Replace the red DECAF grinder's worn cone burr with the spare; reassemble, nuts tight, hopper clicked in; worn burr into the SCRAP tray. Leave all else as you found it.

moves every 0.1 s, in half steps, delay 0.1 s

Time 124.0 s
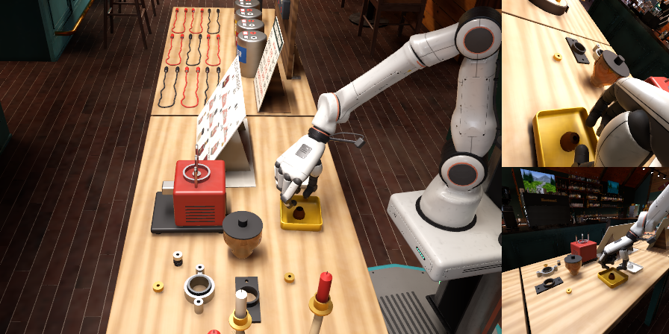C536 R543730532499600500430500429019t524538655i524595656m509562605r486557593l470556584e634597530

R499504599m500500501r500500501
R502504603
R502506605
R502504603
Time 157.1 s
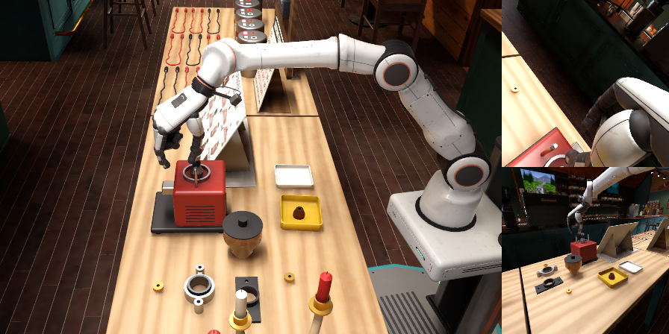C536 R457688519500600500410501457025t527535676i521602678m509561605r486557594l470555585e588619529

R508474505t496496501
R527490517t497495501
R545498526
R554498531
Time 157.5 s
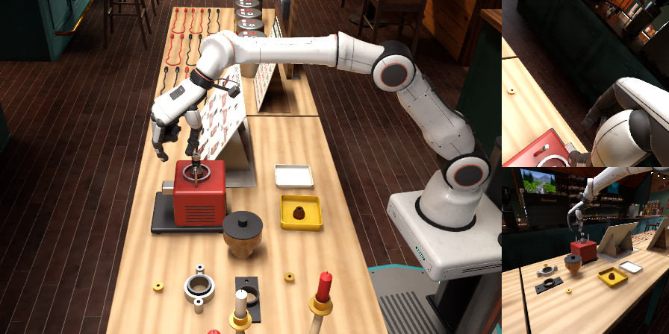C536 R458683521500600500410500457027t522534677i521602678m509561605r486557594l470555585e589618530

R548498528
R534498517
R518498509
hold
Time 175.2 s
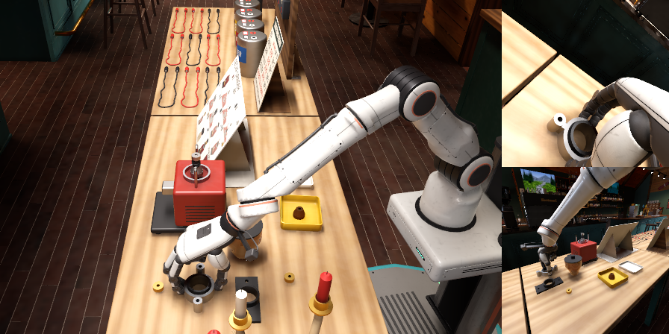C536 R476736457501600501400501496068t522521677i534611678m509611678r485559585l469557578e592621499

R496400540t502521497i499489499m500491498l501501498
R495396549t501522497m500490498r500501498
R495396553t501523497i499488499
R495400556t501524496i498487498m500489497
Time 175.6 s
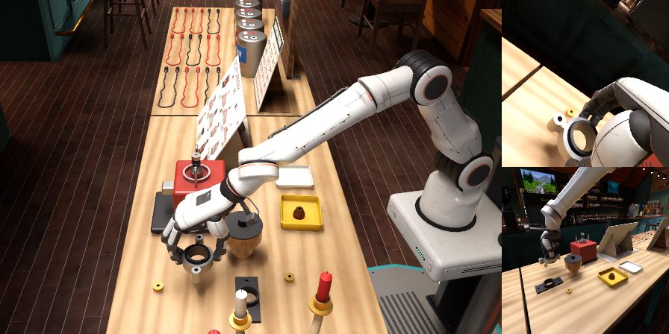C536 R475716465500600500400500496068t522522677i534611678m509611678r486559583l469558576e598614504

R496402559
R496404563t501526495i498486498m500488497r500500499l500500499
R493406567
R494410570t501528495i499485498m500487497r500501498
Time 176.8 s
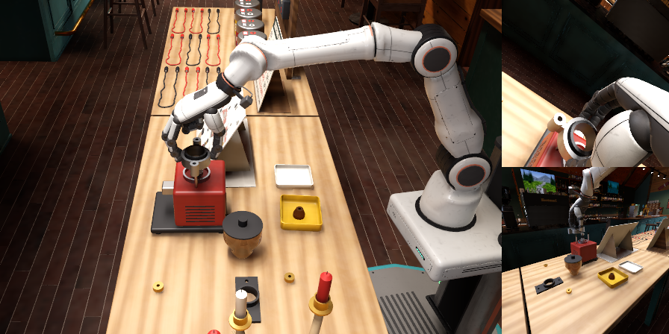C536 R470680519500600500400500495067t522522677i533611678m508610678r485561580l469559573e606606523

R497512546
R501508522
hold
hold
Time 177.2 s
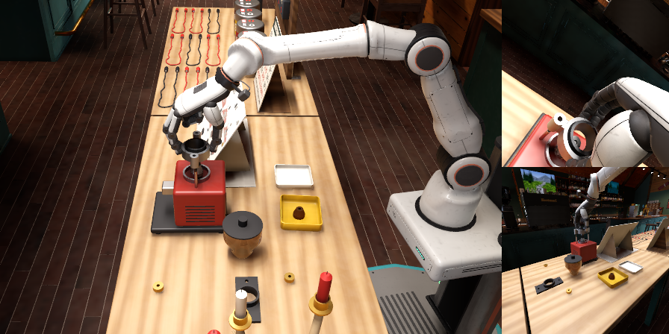C536 R469682528500600499400500495067t522522677i533611678m508610678r485561580l469559573e605607527

hold
R503496499502500501500
hold
R502496501500498500500
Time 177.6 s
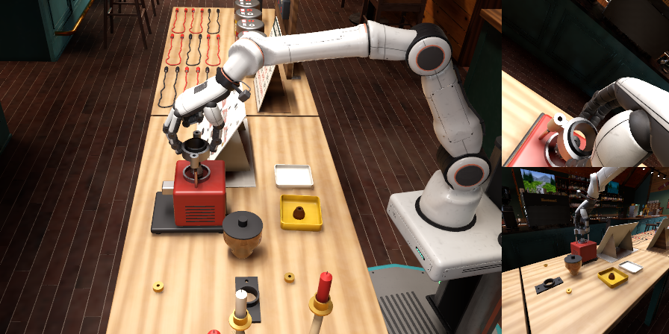C536 R469682528500600500400500495067t522522677i533611678m508610678r485561580l469559573e605607527

R502498501500494500500
R502500501500494500500t501532493r500500499
R502500501
R502500501
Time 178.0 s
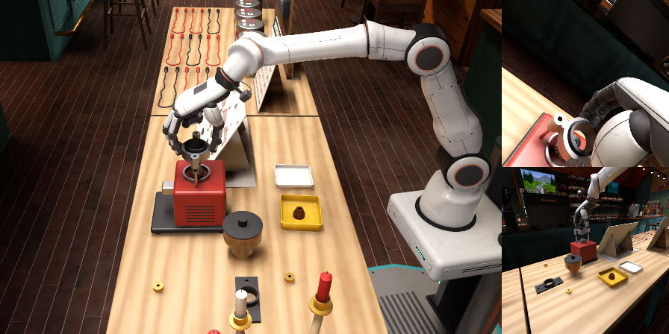C536 R469683528500600500400500492067t522522677i533611678m508610678r485561580l469559573e605607527

R502504501
R503506499
R503506499
R502506501
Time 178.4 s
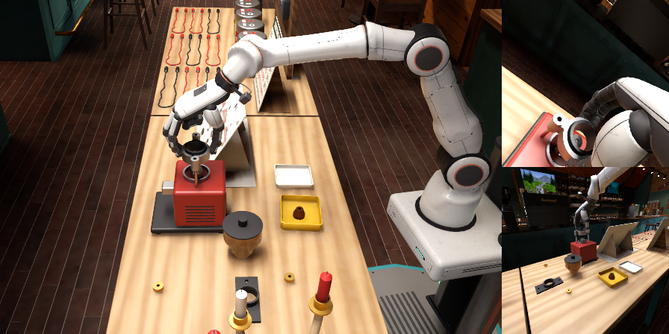C536 R469684528500600500400500492067t522523676i533611678m508611678r485561580l469559573e604607527

R502506501
R502506501
R502506501
R503506499
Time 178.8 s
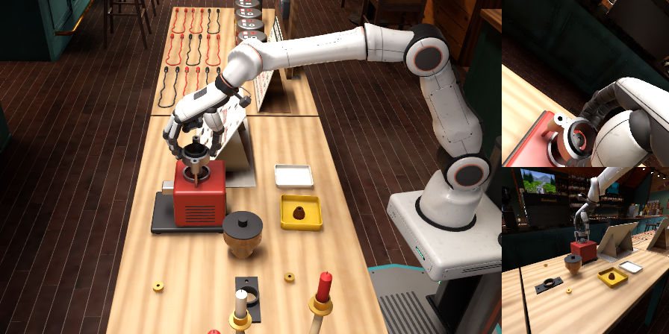C536 R469687528500600500400500492067t522522676i533611678m508610678r485561580l469559573e604607527

R503510499
R502496501
hold
hold
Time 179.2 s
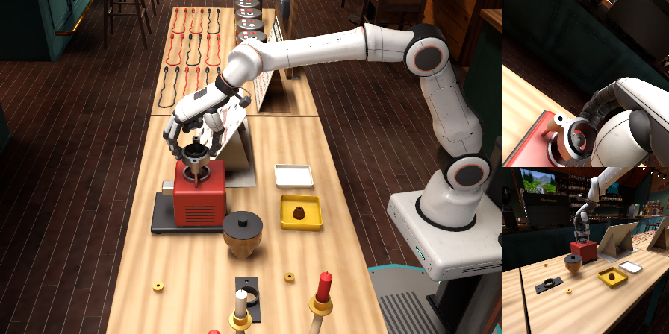C536 R469687528500600500400500492067t522522676i533611678m508610678r485561580l469559573e604607527

hold
Rt500532494m501485496
hold
R503496499
R504498498
hold
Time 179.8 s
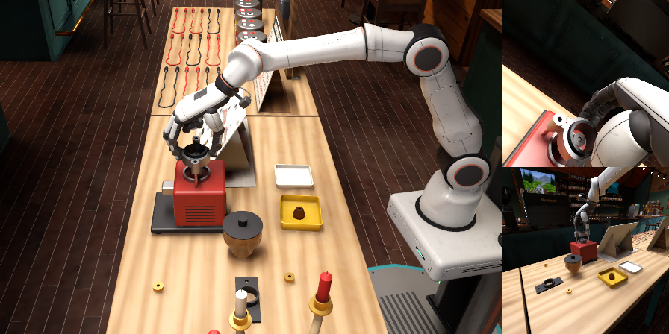C536 R469687528500600500400500492067t521522676i534611678m509610678r485561580l469559573e604607527

hold
R503496502
hold
R501496503
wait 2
R500496500
hold
R501496498
hold
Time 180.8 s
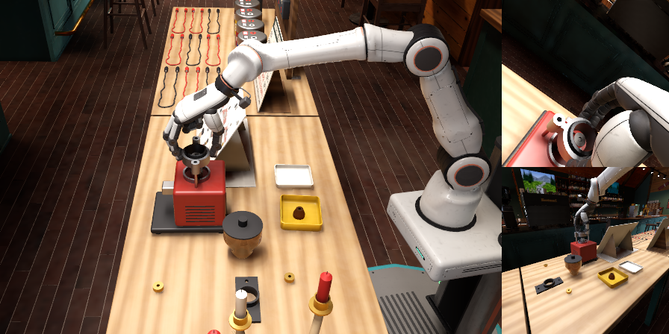C536 R469687528500600500400500492067t521522676i534611678m509610678r485561580l469559573e604608527

R503498499
R502500501
R502504501
R502506501
hold
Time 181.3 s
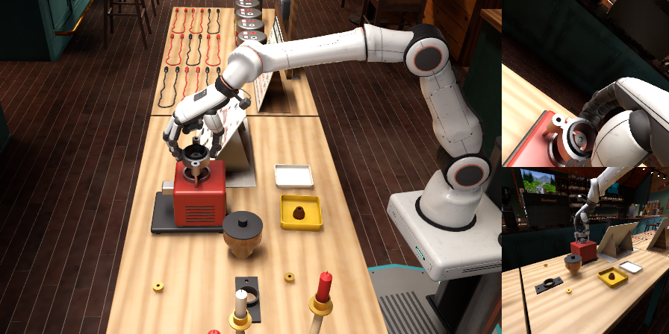C536 R469688527500600500400500492067t521522676i534611678m509610678r485561580l469559573e604608527

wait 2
R504500500
R506498499
R504498500
R503498502t502532494
hold
R501498503
hold
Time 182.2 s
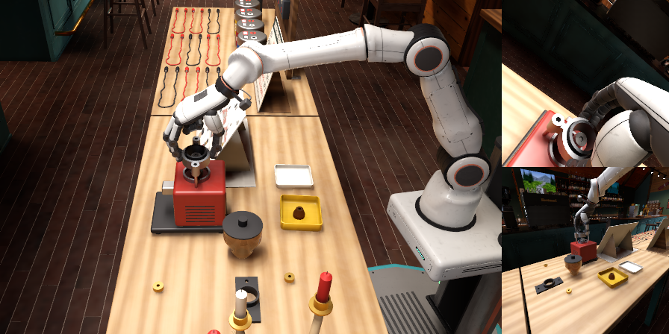C536 R469688527500600501400500492067t522522676i534611678m509610678r485561580l469559573e604607527

R500498500
R501498498
hold
R502498497
R504498498
R503500499
R502502501
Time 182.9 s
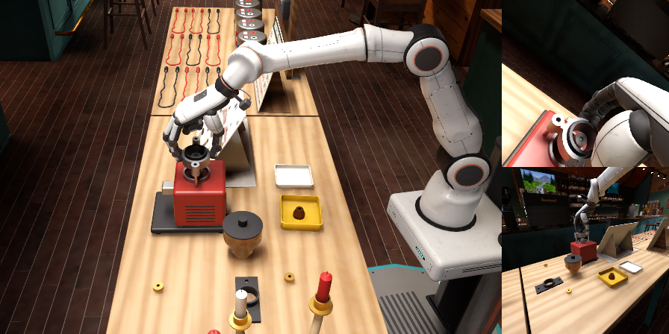C536 R469688527500600501400500492067t522522676i534611678m509610677r485561580l469559573e604608527

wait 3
R504502500
R506500502
R505498503
hold
R499492502
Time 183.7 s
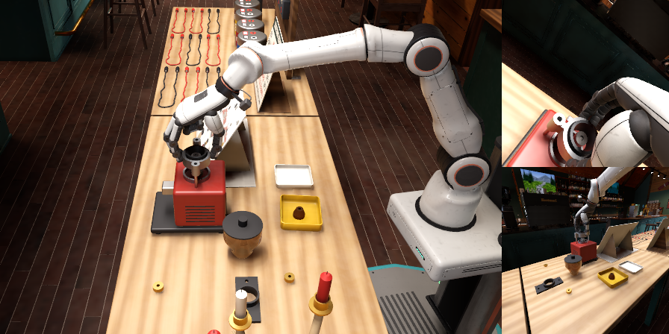C536 R469689528500600501400500492067t522522676i534611678m509610678r485561580l469559573e604607527

hold
R498494499
R499496497
R500496496
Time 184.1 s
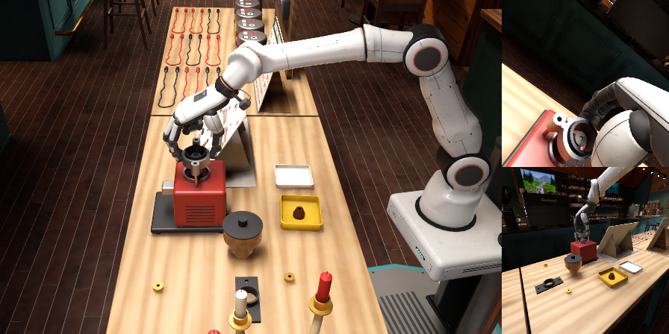C536 R469688528500600500400500492067t522522677i534611678m509610678r485561580l469559573e604608527

R503494495
R505494496
R507494497
R506496499
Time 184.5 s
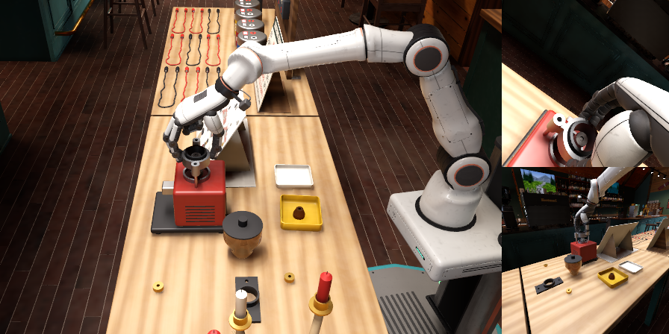C536 R469688527500600501400500492067t521522676i534611678m509610678r485561580l469559573e604608527

R503496499
R500498500
hold
hold
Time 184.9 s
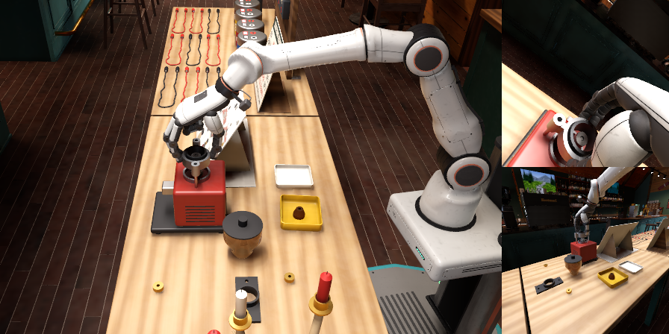C536 R469689527500600500400500492067t521522677i534611678m509610678r485561580l469559573e604608527

hold
R503496499
hold
R503506499
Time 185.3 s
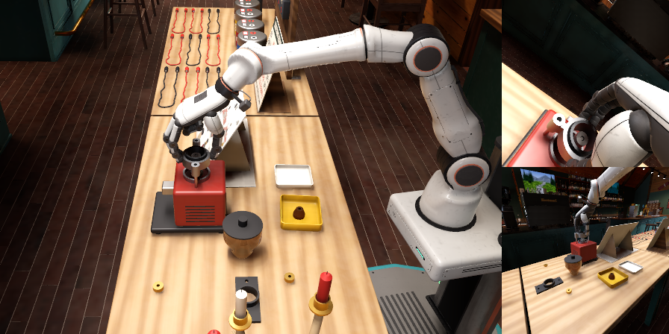C536 R469689527500600500400500492067t521522676i534611678m509610678r485561580l469559573e604608527

R503518499
R503526499
R503528499
R503522499
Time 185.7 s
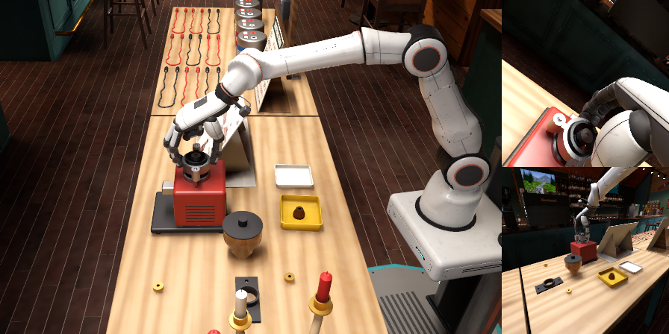C536 R469694528500600500400500492067t521522676i534611678m509610678r485561580l469559573e603608527

R503518499t502529494i499485497m500487497
R503508499t501513498i499493499m500494499
R501502498t500499500i500501500m500501500
Rt500499500
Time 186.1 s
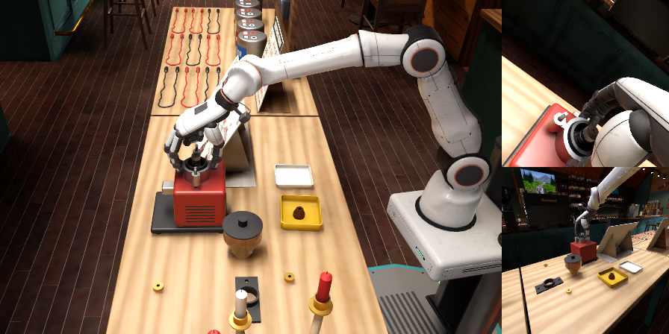C536 R469697527500600500400500492069t521521676i534611678m509611678r485561580l469559573e602608527

R503500499t500499500i500502500m500502500
Rt500499500i500502500m500502500
R502500501t500497500i500504500m500504500
Rt501493500i500506500m500507500r500497504l501497504
Rt500495500i500504500m500505500r501495506l501496505
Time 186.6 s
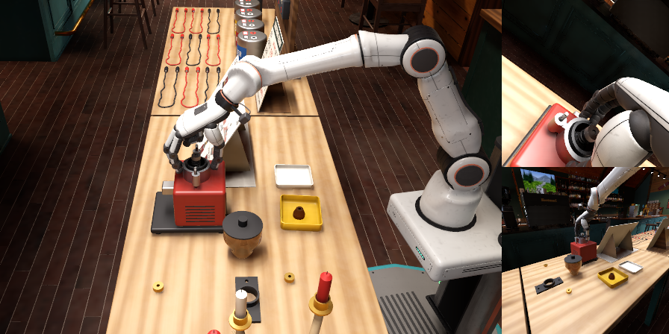C536 R469698527500600500400500492074t521518676i534614678m509614678r485561580l469559573e602609527

Rt500498500m500502500r500498509l500499506
Rr500499506l501499504
Rr500499504
R503498499r500500503l501500502
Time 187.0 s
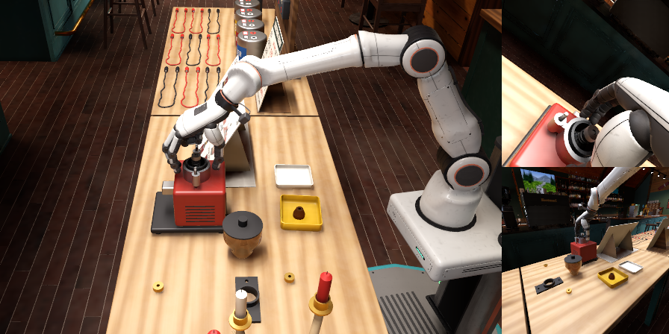C536 R469698527500600500400500492083t521514676i534618678m509618678r486557588l469556579e602609527

Rr500500503l501500502
Rr500500503l500500502
Rr500500503l500500503
hold
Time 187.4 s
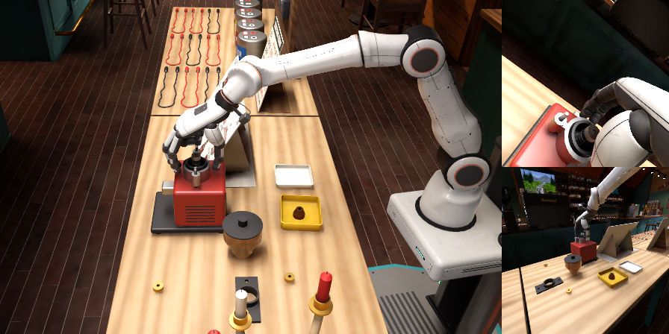C536 R469698527500600500400500492083t521514676i534618678m509618678r486557592l470555582e602609527

R503490499l501500502
R503468499
R503444499
R503430499
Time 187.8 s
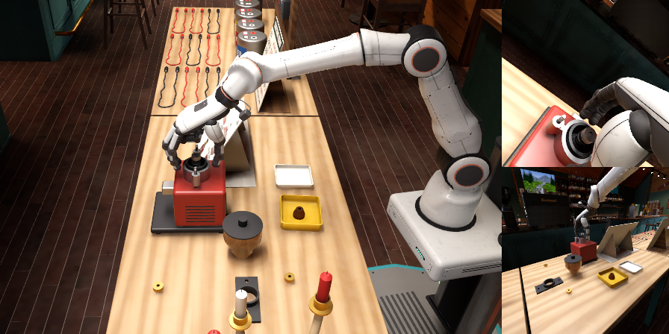C536 R469693527500600500400500492083t521514676i534618678m509618678r486557594l470555584e603608527

R505432496t500505500i500496500m500496500
R512442481t500506500i500495500m500495500
R523458460m500495500
R535480433t500501500i500499500m500499500
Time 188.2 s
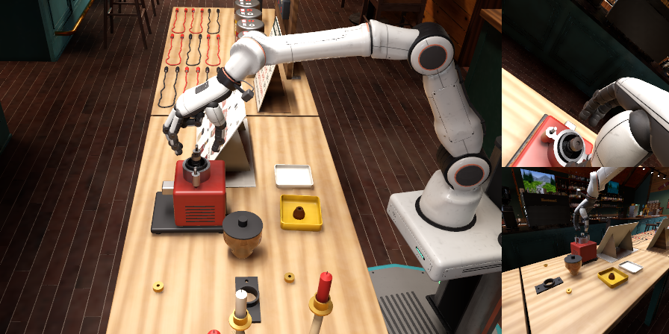C536 R471680524500600500400500492074t521519676i534614678m509614678r486557594l470555584e606606526

R544494415t501509499i500495499m500495499r500500498l500500499
R548502405t500502500i500497500m500498500r500501500l500500501
R550510406498502499500t500509499i500495499m500495499r500500499l500500499
R549526408t499497500i500501500m500501500r500500501l500500501
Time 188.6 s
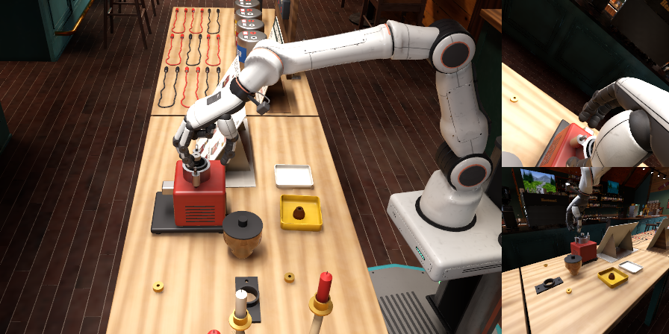C536 R480679506499600501400499492065t522524676i534610678m509611678r486557593l470555584e614602522

R545540413i500501500m500501500
R543550416t500495501
R544556419
R543556421500502500500
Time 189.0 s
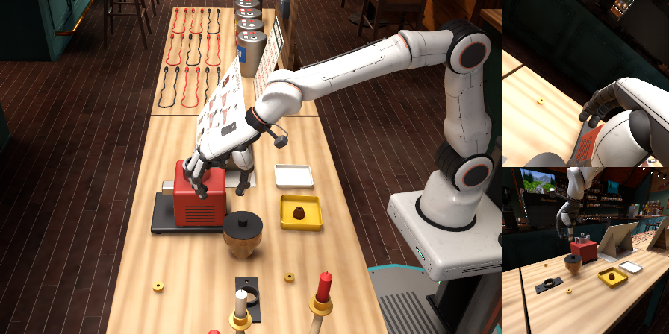C536 R489689486500600500400500493068t521522676i534611678m509611678r486557594l470555585e620600517

R543558421
R543560421
R541562424498500499500
R539566427
